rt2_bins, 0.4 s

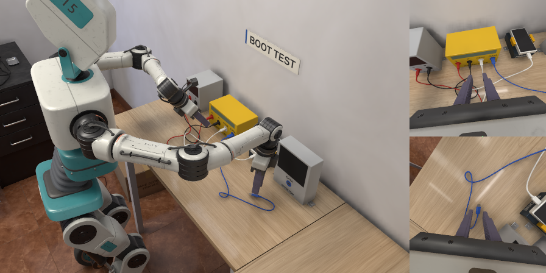R 539 -399 56, -7 3 -100, 77 64 -4, 30. L 505 -40 114, 58 7 -81, 13 -99 0, 30. Base. Camera -68 -1217 1109, 34 69 -63, 90 -44 0

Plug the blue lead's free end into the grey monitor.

0 127 130 105 128 128 136 195 128 128 128 128 128 128 195 128 128 128
